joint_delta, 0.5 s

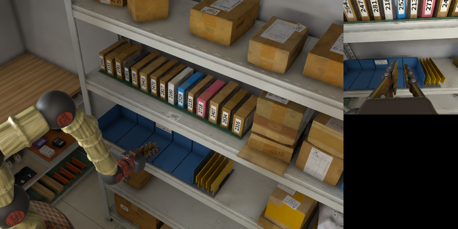R joints 14 -2 73 95 -17 -57 4, 642 -84 282, 94 1 -33, 1 -100 0, 15. Torso joints 394. Base. Camera -233 -796 1483, 61 43 -67, 58 -81 0

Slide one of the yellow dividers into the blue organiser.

R610683517337391459507500 B500500500
